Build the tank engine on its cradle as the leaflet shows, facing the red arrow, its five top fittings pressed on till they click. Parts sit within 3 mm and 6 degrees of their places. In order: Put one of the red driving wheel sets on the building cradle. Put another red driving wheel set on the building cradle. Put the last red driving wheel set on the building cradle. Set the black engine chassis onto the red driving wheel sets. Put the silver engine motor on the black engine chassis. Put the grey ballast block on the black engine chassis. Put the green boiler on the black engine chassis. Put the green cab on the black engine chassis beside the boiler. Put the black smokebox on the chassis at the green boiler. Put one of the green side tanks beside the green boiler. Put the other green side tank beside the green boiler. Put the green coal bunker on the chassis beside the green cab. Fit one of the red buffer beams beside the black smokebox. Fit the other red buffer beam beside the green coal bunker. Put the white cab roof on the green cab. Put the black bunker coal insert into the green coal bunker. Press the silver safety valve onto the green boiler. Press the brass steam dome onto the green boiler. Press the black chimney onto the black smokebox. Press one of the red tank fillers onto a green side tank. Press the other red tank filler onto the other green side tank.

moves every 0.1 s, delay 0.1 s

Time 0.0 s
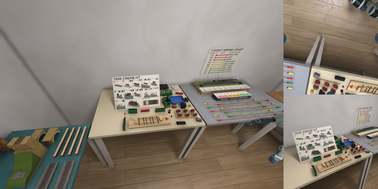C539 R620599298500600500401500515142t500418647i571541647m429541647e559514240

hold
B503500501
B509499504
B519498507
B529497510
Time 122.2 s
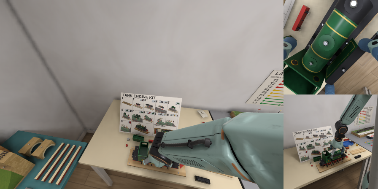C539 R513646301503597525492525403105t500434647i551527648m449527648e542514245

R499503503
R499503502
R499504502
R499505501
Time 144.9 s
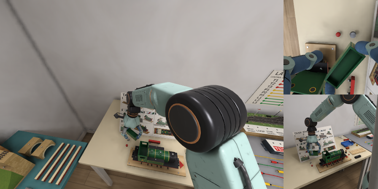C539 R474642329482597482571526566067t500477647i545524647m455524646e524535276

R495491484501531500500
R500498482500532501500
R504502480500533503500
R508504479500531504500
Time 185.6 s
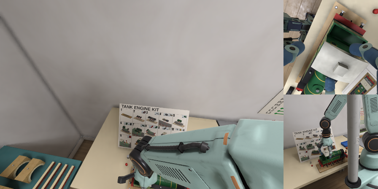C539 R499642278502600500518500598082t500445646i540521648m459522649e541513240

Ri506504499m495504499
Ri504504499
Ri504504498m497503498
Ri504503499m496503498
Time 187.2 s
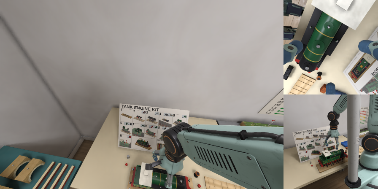C539 R528635287500600499518501598096t500444646i549528647m451528646e550511230

R553511510
R553514505501501499500
R552517501
R552520498
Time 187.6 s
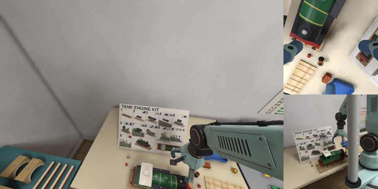C539 R551641290499600500519500598096t500444646i549528647m451528646e550512234

R551521497
R551522499
R550522503
R551522506500501499500
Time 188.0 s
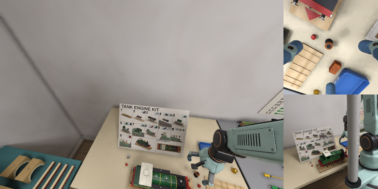C539 R573651290499600500519500598096t500444646i549528647m451528646e555515246

R550521508
R548520508
R545519507
R539517506
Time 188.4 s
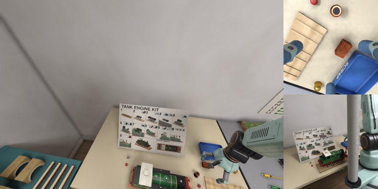C539 R592658293499600500520500598096t500444646i549528647m451528646e564520255

R532514505
R524511504
R516507503
R507503501
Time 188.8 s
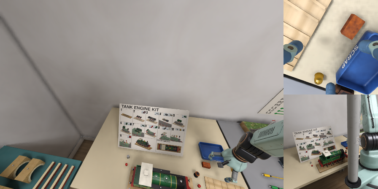C539 R605664296499600500520500598096t500444646i549528647m451528646e574526262

R502501500
hold
hold
B499500500
B493503500
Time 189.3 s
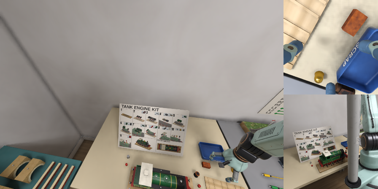C539 R605664296500600500520500598096t500444646i549528647m451528646e574526262

B482508500
B469514500
B458519499
B450522499
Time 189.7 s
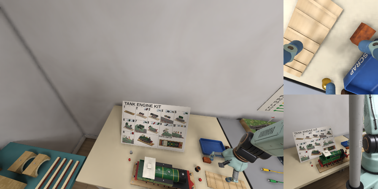C539 R605664295500600500520500598096t500444646i549528647m451528646e574526262

B446524499
B446524500
B449523500
B454520499
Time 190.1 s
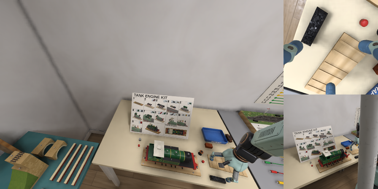C539 R605664296500600500520500598096t500444646i549528647m451528646e575526263

B463516499
B475511500
B488506500
hold
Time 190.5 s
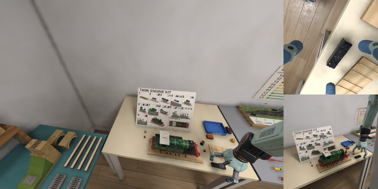C539 R606664296500600501520499598096t500444646i549528647m451528646e575526263

hold
hold
hold
hold
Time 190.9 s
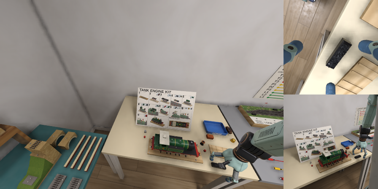C539 R605664296500600500520500598096t500444646i549528647m451528646e574526262

hold
hold
R500503499
R500506497
R501507497500501500500
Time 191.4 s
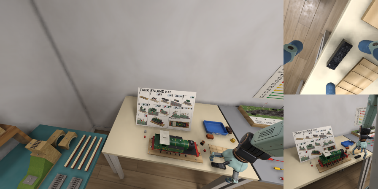C539 R605666295500600500520500598096t500444646i549528647m451528646e575527263

R501506498
hold
hold
hold
R500505500
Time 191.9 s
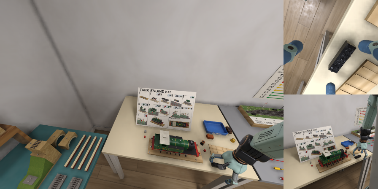C539 R606667294500600500521500598096t500444646i549528647m451528646e576528264

R500511500
R500513500499500500500
R500512500
R500510500
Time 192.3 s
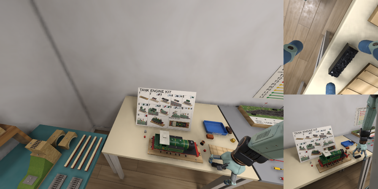C539 R605672294500600499521501598096t500444646i549528647m451528646e578531267

R500506500
R500503500
hold
hold
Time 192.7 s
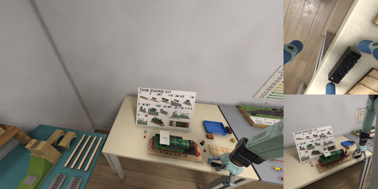C539 R606674294500600499521501598096t500444646i549528647m451528646e579532268

Ri492496500m508496500
Ri491495500m509495500
hold
Ri493496500m507496500
Ri492496500m507496500
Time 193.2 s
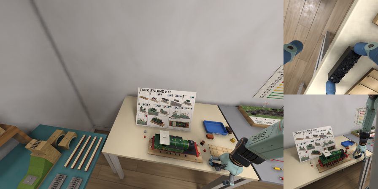C539 R606674294500600499521501598086t500444646i542524647m458524646e579532268

hold
Ri493499499m507499499
hold
hold
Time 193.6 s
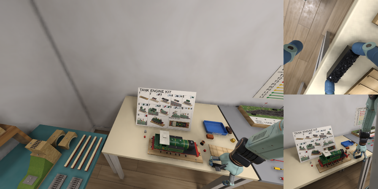C539 R606674294500600499521501598084t500444646i541522647m458522647e579532268

R496493501500502500500m507500500
R491485503500504500500
R484478505500507500500
R478472508500510500500
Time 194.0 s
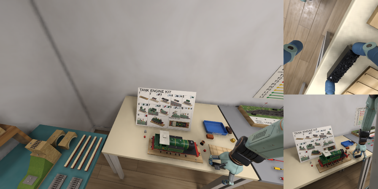C539 R603670295500600499525501597084t500444646i541522647m458523647e574528265

R472466510500513500500
R469462511500514501500
R468461512500515501500
R467461512500515501500
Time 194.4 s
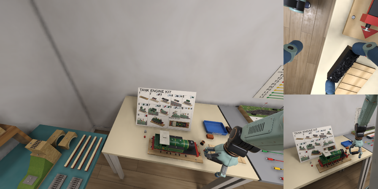C539 R592656299500600499541500591084t500444646i541522647m458523647e565521258

R467462512500515501500
R466463513500516501500
R462470515500518501500
R458476517500520501500
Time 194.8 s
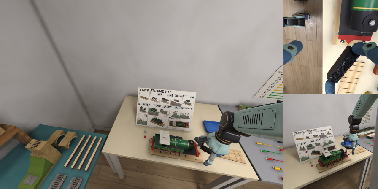C539 R575638305500600500565500576084t500444646i541522647m458523647e553514245

R455484518500521501500
R452489518500522501500
R452491518500522501500
R451491519500522501500
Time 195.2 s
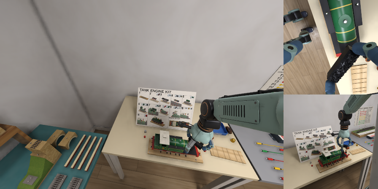C539 R555631313501600499586500552084t500444646i541522647m458523647e550514244

R452492519500522502500
R451492519500523502500
R451494519500523501500
R452498518500522501500
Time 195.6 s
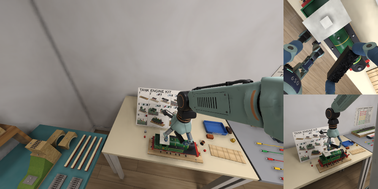C539 R534627320500600499598500520084t500444646i541522647m458523647e546516250

R456504517500520501500
R462511514500517501500
R473521511500513501500
R483529507500508501500
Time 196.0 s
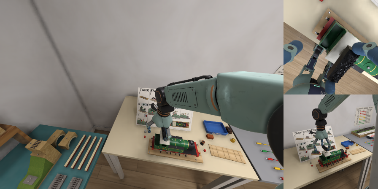C539 R517629326500600499600500494084t500444646i541522647m458523647e541519257

R491531504500504501500
R495529502
R498523501
R500515500501501500500
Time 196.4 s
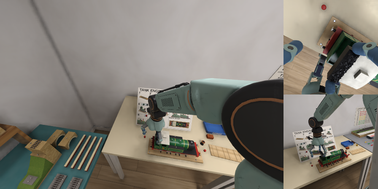C539 R512643328499600498599501486084t500444646i541522647m458523647e537525267

R500507500
R500502500500500500500
hold
R500500500
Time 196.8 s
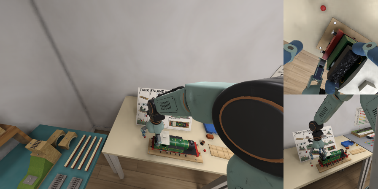C539 R512646328499600499599501485084t500444646i541522647m458523647e537526268

hold
R501502500
R502504500499501499500
R501505500
R500506500499500499500
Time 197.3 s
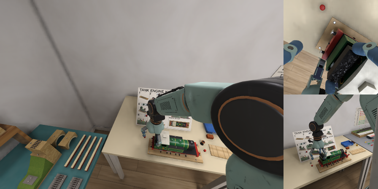C539 R512647328500600498599500484084t500444646i541522647m458523647e536526269

R500506500
R500505500
R501505500
R501505500
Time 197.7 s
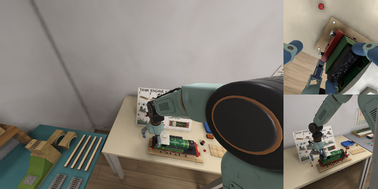C539 R512649328501600497599499485084t500444646i541522647m458523647e536527270

R500504500
R500503500
hold
hold
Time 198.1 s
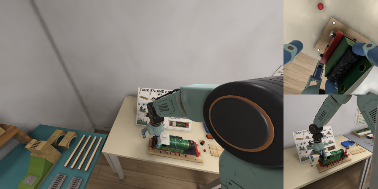C539 R512651328501600497599499485084t500444646i541522646m458523647e536528271

Ri508505500m492504500
Rm491505500
Ri509505500
Ri506504499m495503499
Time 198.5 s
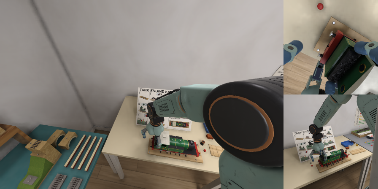C539 R512651328501600497599499485094t500444646i547526647m452526647e536528271

Ri502502500m500501500
Ri499501500
Rm502500500
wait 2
R500495500
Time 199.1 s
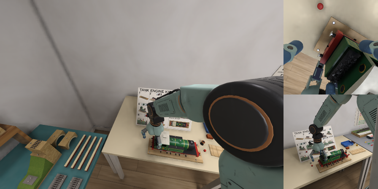C539 R512651328501600497599499485097t500444646i549528646m451528647e536528271

R500488500
R500481500
R500478500
R500481500
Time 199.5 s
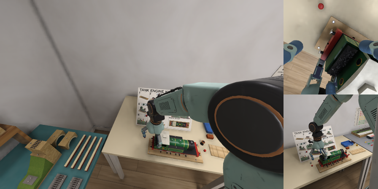C539 R512645328501600497599499485097t500444646i549528646m451528647e537525267

R499486500
R499493500
R500498500
hold
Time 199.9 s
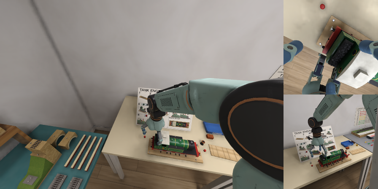C539 R512640328501600497599499485097t500444646i549528646m451528647e537524265

hold
R498502505500501500500t500505500i494497500m505497500
R495504511500502500500t500511500i489494500m510494500
R493508518501503500500i489494500m510494500
R491513522501504500500t500511500i489494500m510494500
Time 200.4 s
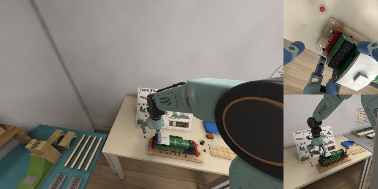C539 R511641331501600497599499483087t500449646i544526646m455526647e537525267

R490520526501505500500t500511500i490494500m511494500
R489525528501505500500t500511500i490494500m511494500
R489529527501505500500t500512500i490494500m511494500
R490532524502505500500t500512500i490494500m511494500
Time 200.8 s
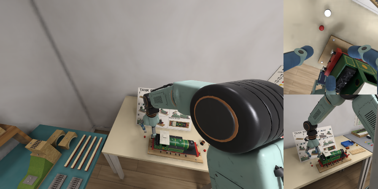C539 R507649342501600498597499476058t500463647i532519646m468518647e532534278

R492530521502504500500t500512500i490494500m511494500
R493526519502503501500t500502499i497498499m504498498
R494522515501503501500t500506498i491495497m509495496
R495518511501502500500t500501500i499499500m502499500
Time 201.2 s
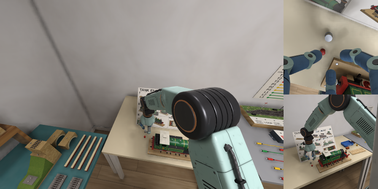C539 R503663352500600499595499470033t500475646i521512646m480512646e528547289

R497514508501501500500t500507499i493496498m507496498
R498510506t500509497i490494496m511494496
Rt500500501i500500501m500500501
Rt500502499i496498499m503498499
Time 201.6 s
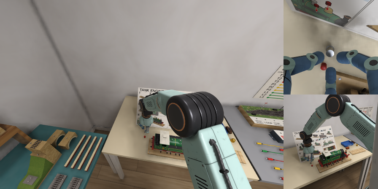C539 R501669355500600500595500468013t500483644i513507643m489507643e527551292

Rt500496502i506503503m493504503
hold
R500501500t500497502
R500505500m497501501
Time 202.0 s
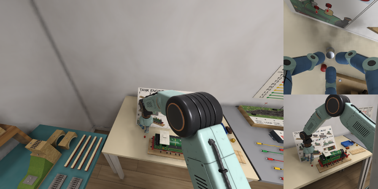C539 R501669355500600500595500468021t500480646i516509645m485509645e527551292

R499509500
R499511500500501500500
R500511500
R500509500
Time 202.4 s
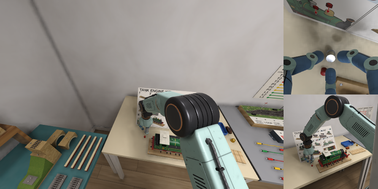C539 R501672355500600500595500467026t500479647i518510646m482510646e526554293

R500506501
R500503500
R500501500
hold
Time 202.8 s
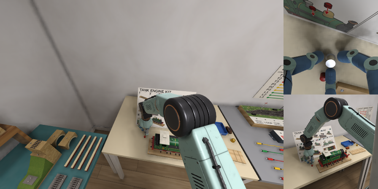C539 R501675355500600500595500467026t500479647i518510646m482510646e526555294

hold
Rt500505500i496498501m503498501
hold
Rt500505500i496498500m504498500
Rt500505500i495497500m505497500
Rt500505500i495497500m505497500
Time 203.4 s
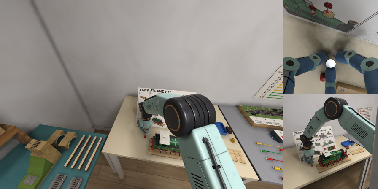C539 R501675355500600500595500467017t500484647i514508647m485508647e526555294

Rt500505500i495497500m505497500
Rt500501499i498499499m502499499
Rt500505497i493496496m507496496
Rt500509495i488493493m512493493
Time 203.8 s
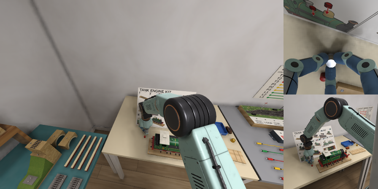C539 R501675355500600500595500467011t500487647i512507648m487507648e526555294

Rt500511494i485492491m515492491
hold
Ri487493492
hold
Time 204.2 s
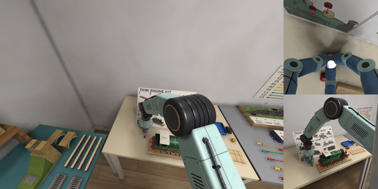C539 R501675355500600500595500467008t500488646i510506646m489506646e526555294

R501499500
R503492498500501500500
R506484495500503500500
R511474491500506500500
R515465488500509500500
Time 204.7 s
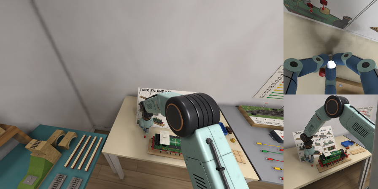C539 R503670354500600500593500464008t500488646i510506646m489506646e528549290

R518459485500511500500
R521455483499512500500
R522454482499512500500
R522454481499512500500
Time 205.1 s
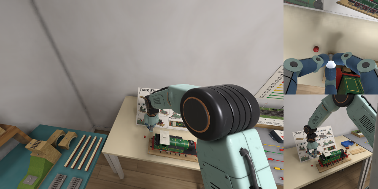C539 R511651347500600500586500449008t500488646i510506646m489506646e535534279

R524458480499514500500
R527463478499516500500
R530475476499517500500
R531488476498517500500
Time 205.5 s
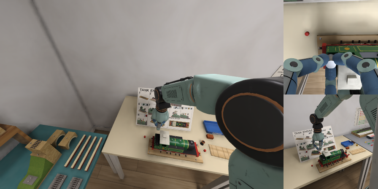C539 R521635339499600500575501434008t500488646i510506646m489506646e541525268

R530499477498517499500
R528506478499516499500
R523512481499513500500
R519515485499511500500
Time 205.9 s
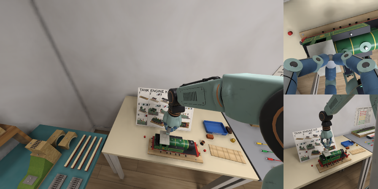C539 R536634328499600499553500415008t500489646i510506646m489506646e547520258

R514514490500508499500
R509511493500505499500
R504506496
R501502499
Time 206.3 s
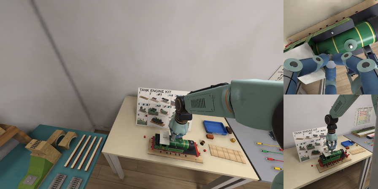C539 R541640324499600499544499410008t500489646i510506646m489506646e548520258

hold
hold
R499501500
R498502501499500500500
R497502502
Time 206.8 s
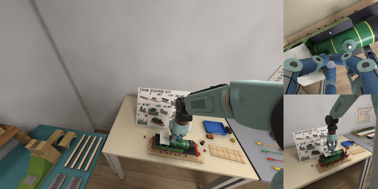C539 R541640324500600498544498410008t500489646i510506646m489506646e547520259

R496502502499500499500
R497503501
R498504500
R499505500t500509496i487492492m513492492
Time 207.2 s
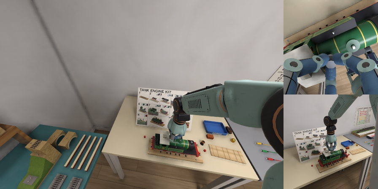C539 R540641324501600497544497410008t500489646i510506646m489506646e547521261

R499505500499500500500
R500504500
R500504500
R500504500
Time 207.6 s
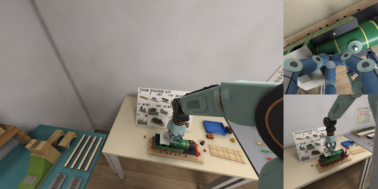C539 R539643325501600496544496410007t500488646i510505646m489505646e547522262

R500505500
R500505500
R500506500
R500505500
